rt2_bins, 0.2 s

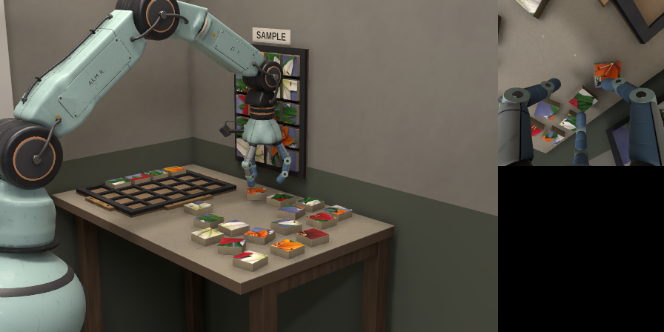R 565 -2 69, 0 2 -100, 97 23 1, 71, tips 0 -43 146, 37 22 147, -37 22 147. Base. Camera -568 -1232 542, 64 72 -26, 75 -67 -1

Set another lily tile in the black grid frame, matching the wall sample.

0 137 110 121 127 129 95 128 128 128 128 128 128 128 128 128 128 128 128 128
